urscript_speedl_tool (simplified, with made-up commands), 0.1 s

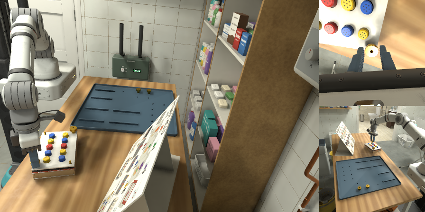R -329 537 534, 0 100 0, 49 0 -87, 31. Base. Camera 614, 5 50 86, 99 -10 0

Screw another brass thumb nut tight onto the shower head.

speedl(in_tool([0.001, 0.000, 0.003, 0.00, 0.00, 0.00]), a=5)
rq_move(183)
set_base([0.000, 0.000, 0.00])
